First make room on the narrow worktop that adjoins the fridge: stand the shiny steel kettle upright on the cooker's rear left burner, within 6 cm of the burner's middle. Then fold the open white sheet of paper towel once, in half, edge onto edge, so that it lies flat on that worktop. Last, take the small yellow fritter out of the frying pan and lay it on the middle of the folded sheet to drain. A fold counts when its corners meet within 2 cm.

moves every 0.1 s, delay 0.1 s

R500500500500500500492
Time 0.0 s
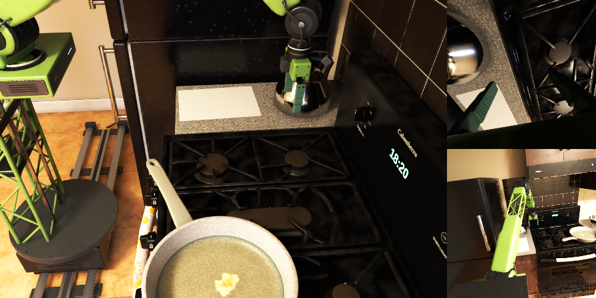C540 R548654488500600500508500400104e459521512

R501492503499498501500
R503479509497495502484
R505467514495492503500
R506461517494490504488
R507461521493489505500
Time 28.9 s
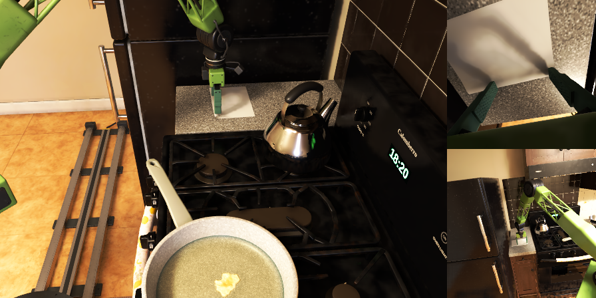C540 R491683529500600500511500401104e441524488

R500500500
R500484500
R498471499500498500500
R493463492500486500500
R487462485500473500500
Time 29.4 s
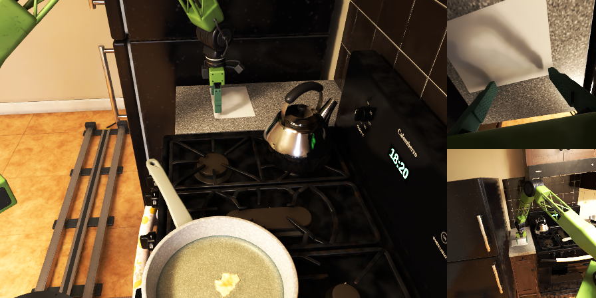C540 R491682529500600500511500401104e439521487

R483462480500466500500
R481463478499463500493
R479468476499462500500
R477474473500462500482
R475481471500463501500
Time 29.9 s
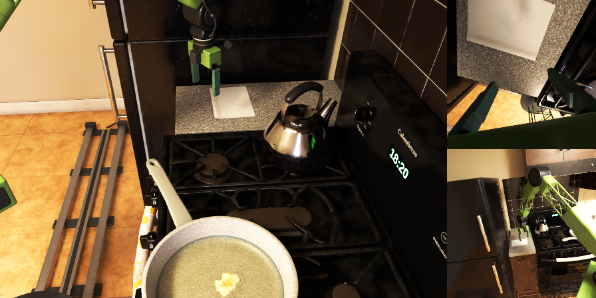C540 R482662520501600500562500421101e428503476

R473485469499463501486
R472488468499462500500
R472490468500463500488
R475491471500466500500
R479493476499471501500
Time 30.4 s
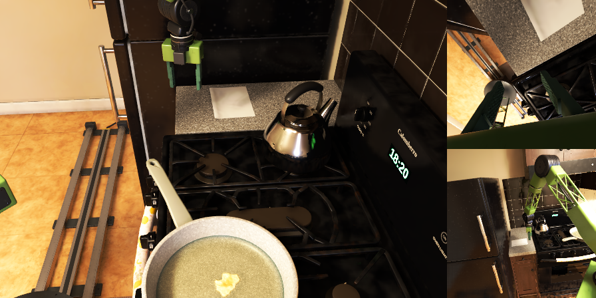C540 R468652504501600500598499480073e419490466

R487495486499482501500
R496498495
hold
hold
hold
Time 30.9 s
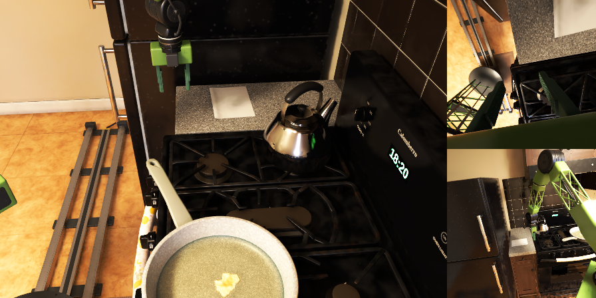C540 R461650495500600500599500515067e415486462

B501500495
B501500485
B500500474
B499500464
B500500454
B500500446
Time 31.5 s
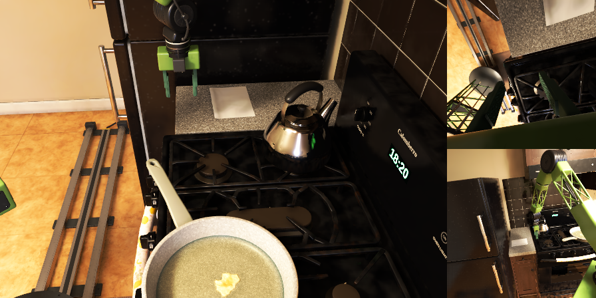C540 R468650485500600500600500508067e420486455

B500500438
B500500432
B500500427
B500500423
B500500420
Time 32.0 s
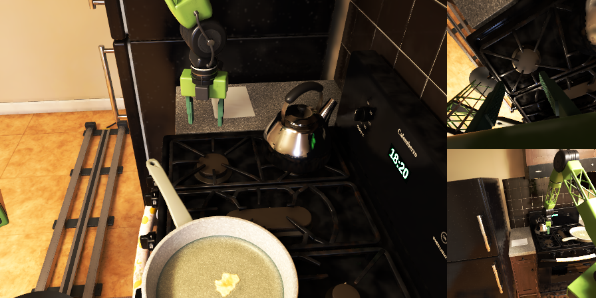C540 R487650448500600500599500484067e433486430

B500500420
B500500421
B500500423
B500500426
B500500431
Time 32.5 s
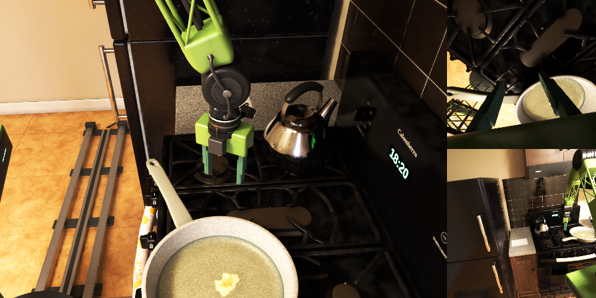C540 R497650397500600500590500456067e441486395

R500500500 B500500438
B500500445
B500500453
B500500463
B500500473
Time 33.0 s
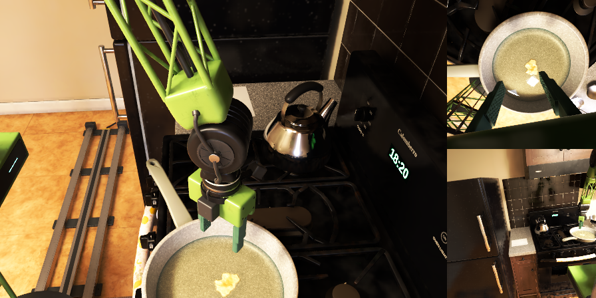C540 R495650357500600500577500437067e439486368

B500500484
hold
hold
hold
hold
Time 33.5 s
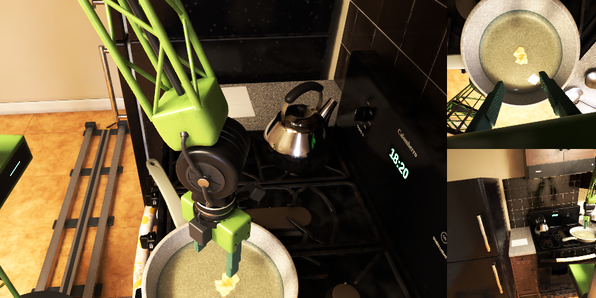C540 R493650348500600500574500433067e438486361

R501502500500500500497
R503513503
R506525507500500500493
R509536509
R510541509500501500497
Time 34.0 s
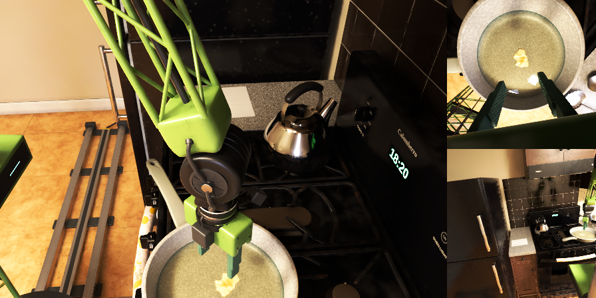C540 R494654349500600500574500433062e443489361

R508541507
R505538506
R502531503
R501523501500500499486
R500514500
